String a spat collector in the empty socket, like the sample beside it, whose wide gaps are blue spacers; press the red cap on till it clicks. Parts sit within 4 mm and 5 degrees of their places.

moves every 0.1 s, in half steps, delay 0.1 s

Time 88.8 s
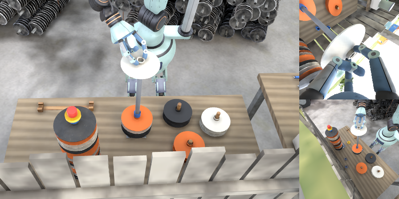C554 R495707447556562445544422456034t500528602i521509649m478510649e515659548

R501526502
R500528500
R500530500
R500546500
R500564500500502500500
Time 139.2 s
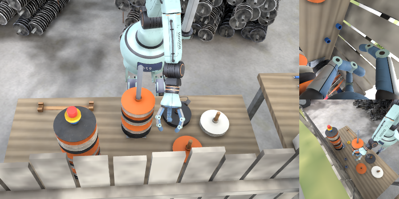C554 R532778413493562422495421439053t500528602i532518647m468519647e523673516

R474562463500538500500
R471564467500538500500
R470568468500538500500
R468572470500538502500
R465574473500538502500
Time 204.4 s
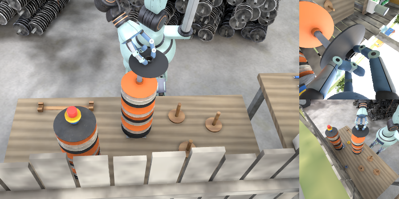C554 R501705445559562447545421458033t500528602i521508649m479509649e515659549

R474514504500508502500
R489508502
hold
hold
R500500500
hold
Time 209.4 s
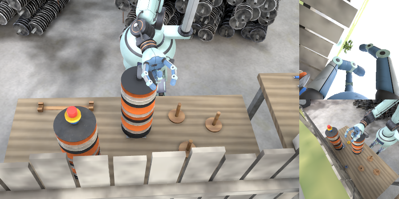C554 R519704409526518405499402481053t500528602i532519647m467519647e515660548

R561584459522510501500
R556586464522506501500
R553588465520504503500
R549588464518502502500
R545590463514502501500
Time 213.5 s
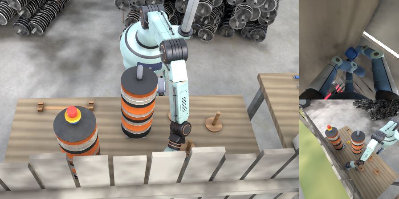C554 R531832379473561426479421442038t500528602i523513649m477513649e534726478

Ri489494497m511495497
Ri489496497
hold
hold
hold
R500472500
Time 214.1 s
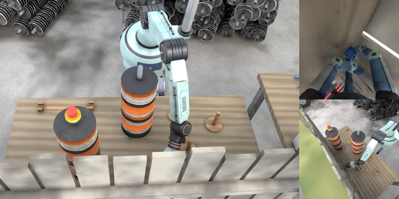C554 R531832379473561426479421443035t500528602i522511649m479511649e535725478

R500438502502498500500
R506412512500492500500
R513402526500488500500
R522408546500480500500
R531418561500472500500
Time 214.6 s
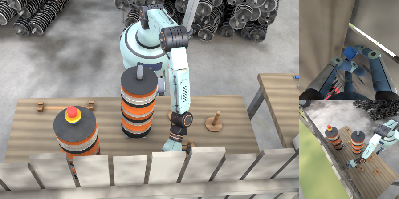C554 R533815382477561424482421441034t500528602i521509649m478509649e533710484

R539426573500468500500
R542434575502466500500
R540432573502462500500
R538426568500462498500
R531420561500464498500
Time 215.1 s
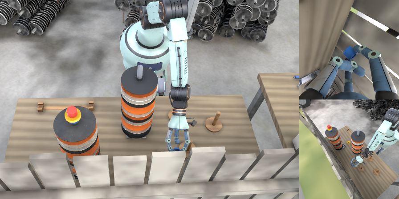C554 R544794401501561421501421439034t500528603i521509649m478509649e529686501

R527418553500464500500
R519422543500468500500
R511430533502474499500
R507440524502480499500
R504446519500484500500
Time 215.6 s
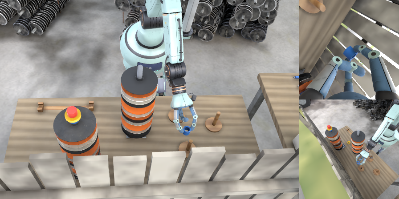C554 R550773415524561425519421442034t500528602i521509649m478509649e522671519

R502450517500486500500
R498452516502486499500
R497454514502486499500
R495452513500486500500
R492446515500486500500
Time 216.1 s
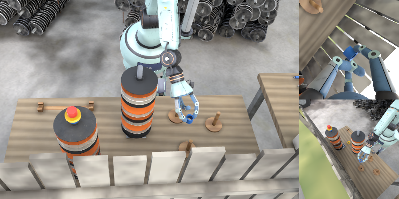C554 R550759420534562429526421444034t500528602i521509649m478509649e518665530

R488438518502486500500
R479424520502484500500
R470410522500482500500
R460404523500482500500
R451404524502482500500
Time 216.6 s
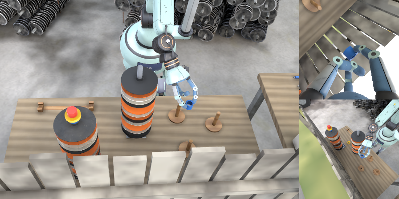C554 R546739424543561434534421449034t500528602i521509649m478509649e516661543

R444410522502484500500
R437416522500486500500
R426424526500488500500
R419434528500490500500
R411446531498492500500
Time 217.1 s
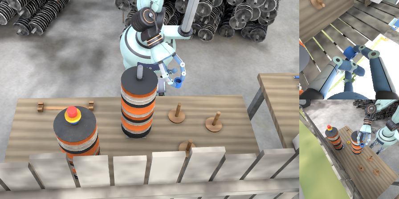C554 R529715432551562441541422453034t500528602i521509649m478509649e516659552

R404460533
R401478537500496500500
R405492537
R425502530499496498500
R448506521
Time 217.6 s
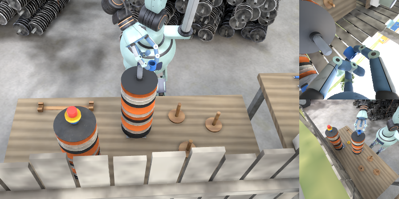C554 R504706442554563444543422455034t500528602i521509649m478509649e517659551

R471506512500496500500
R486504507
hold
R498502500
hold
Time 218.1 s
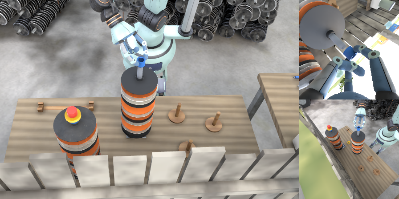C554 R496707446556562445544422456034t500528602i521509649m478509649e515659548

hold
R500512502
R499526504
R500530502
R500534500
R500548500
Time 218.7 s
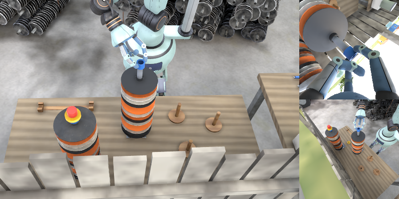C554 R496712446556562445544422456034t500528602i521509649m478509649e515659548

R500560502
R500554502
R500538500
R502518500
hold
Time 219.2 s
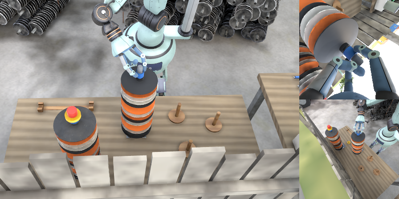C554 R496725447556562445544422456034t500528603i521509649m478509649e513660546

R500500500
hold
Ri509505500m491505500
Ri511506501m489506501
Ri512507502m488507502
Ri509507500m490507500
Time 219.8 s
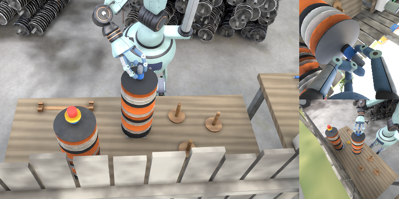C554 R496725447556562445544422456042t500528602i527512649m473512649e513660545

Ri506506499m494506499
Ri505505498m495506498
Ri506505498m494506498
Ri507505498m493505498
Ri508505498m493505498
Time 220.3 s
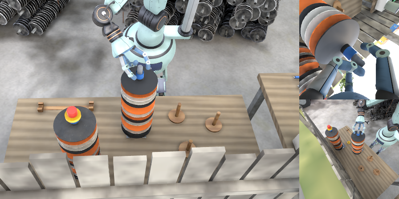C554 R496725447556562445544422456061t500528602i538521649m462521648e513660545

Rm495503499
hold
Ri501501500
hold
R497498503
R479490520
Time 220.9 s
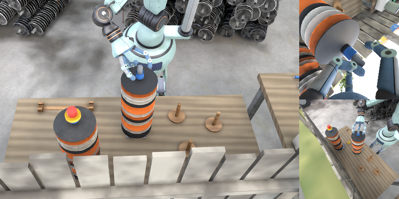C554 R496725447556562445544422456072t500528602i545526647m455526647e513660545

R458482538
R437490549500494502500
R425510550503486507500
R416538542504480509500
R419560530506474510500
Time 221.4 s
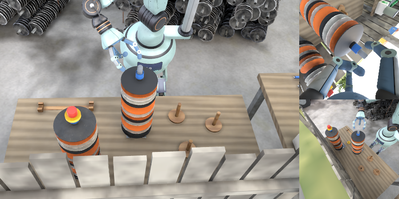C554 R483724457557564448548423458072t500528602i545526647m455526647e510660544

R431580515507470512500
R440592500507470514500
R452598487507472514500
R462600477506478512500
R466602471504484509500
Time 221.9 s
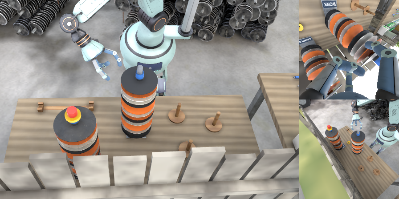C554 R465746460561573468566431469072t500528602i545526647m455526647e491668529

R464600471504488507500
R463600473503490507500
R463600473501492506500
R461600472501494504500
R459600474501496504500
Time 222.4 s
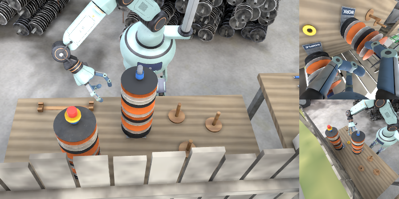C554 R455774453559577478573437476072t500528602i545526647m455526647e476683515

R458600476501498504500
R458598478501498504500
R456600477501498502500
R458598478501498502500
R457598480501498504500
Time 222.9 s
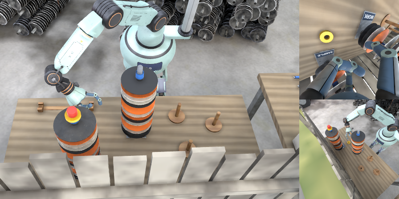C554 R443802446559579482576439477072t500528602i545526647m455526647e462704504

R457596480499498504500
R465580484500496502500
R476558488
R487534493499500504500
R493518496499500504500
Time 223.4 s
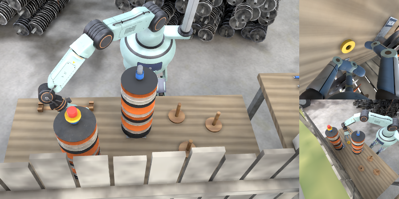C554 R433824442558580485577440479072t500528603i545526647m455526647e453728499

hold
R500502500
R500500500
hold
R500502500
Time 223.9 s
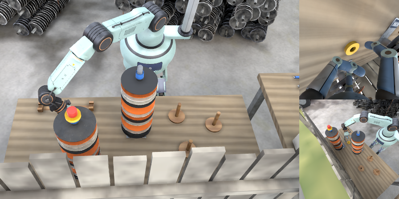C554 R432827441557581484578441480072t500528602i545526647m455526647e453730498

R509518498
R515532495
R517536496502500500500
R515534495
R509520498
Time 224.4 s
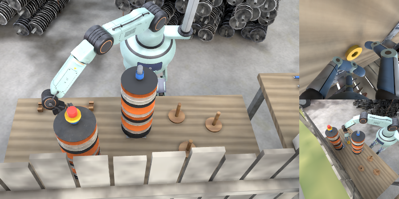C554 R435833441557581485578441479072t500528602i545526647m455526647e453733497

hold
R500500500
hold
Ri490495500m509495500
Ri488494500m511494500
Ri489494500m511494500
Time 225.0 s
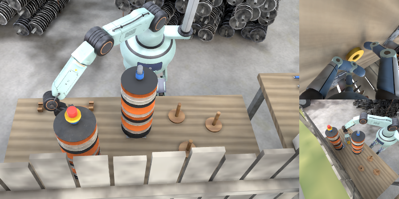C554 R436835440557581485578441479066t500528602i541524647m459524647e453734496

Ri490494500m510494500
Ri490494500m510494500
Ri490494500m510494500
Ri489494499m511494499
Ri489495498
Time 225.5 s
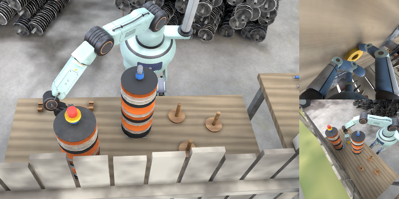C554 R436835440557581485578441479053t500528602i532518648m467518648e453734496

hold
Rm511496498
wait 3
R500474500
R500442500
R504416501500502500500
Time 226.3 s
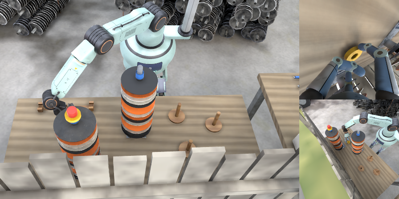C554 R436831440557581485578441479051t500528602i532515648m467516648e454732497

R508400502500504498500
R514396503500506498500
R518396504500508500500
R522396503502510500500
R524394503502510499500
